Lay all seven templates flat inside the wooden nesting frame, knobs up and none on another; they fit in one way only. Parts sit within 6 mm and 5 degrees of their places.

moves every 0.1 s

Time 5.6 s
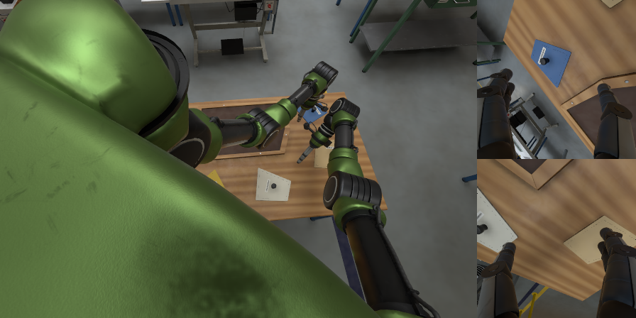C568 R580698343500600500571500570126t500425646i512574647m488574647e568619275 L584692397534588533437548438126t500575645i512426647m488426647e514629328 E546568

R500499498 L500499498
B501500503
B503498510
B507497521
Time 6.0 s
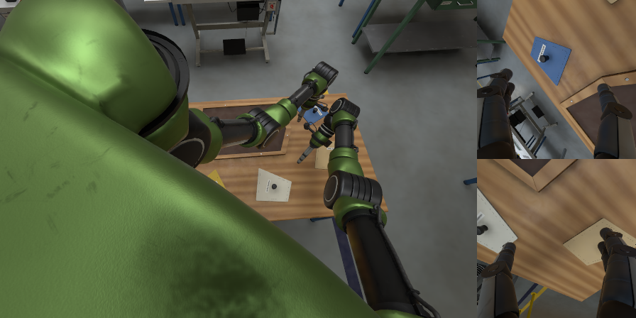C568 R580698343500600500571500570126t500425646i512574647m488574647e568618276 L584692397534588533437548438126t500575645i512426647m488426647e515629329 E546568

B511495532
R500499499 L500499500 B514494542
B517493551
B520492559
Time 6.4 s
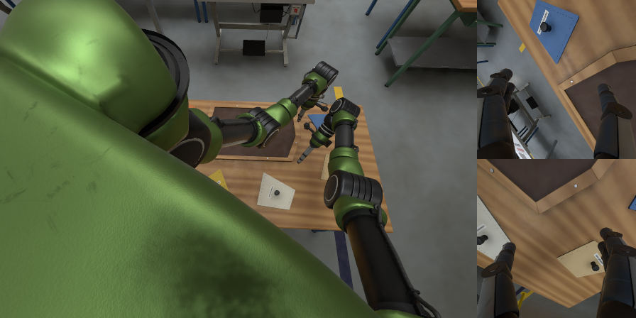C568 R580698344500600500571500570126t500425646i512574647m488574647e568618274 L584692398534588533437548438126t500575645i512426647m488426647e516629328 E546568

B523491567
B524490573
B526490577
B527490580
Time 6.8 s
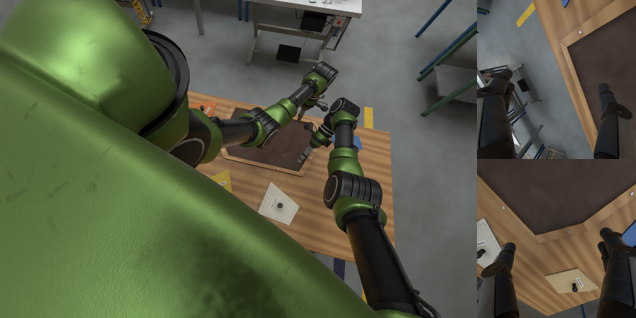C568 R580698343500600500571500570126t500425646i512574647m488574647e568618273 L584692398534588533437548438126t500575645i512426647m488426647e516629328 E546568

B528490582
B527489582
B527489580
B526490577
